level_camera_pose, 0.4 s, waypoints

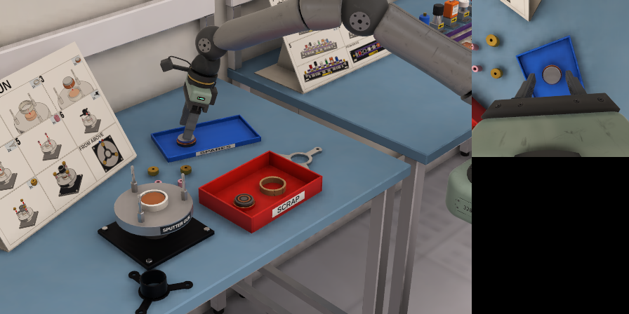R -134 902 1654, -31 95 -5, -15 0 99, 61. Base. Camera 1810, -1 51 86, 100 2 0
R466726663469595495485500599061 B500500500

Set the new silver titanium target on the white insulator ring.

R466732664469595495485500599061
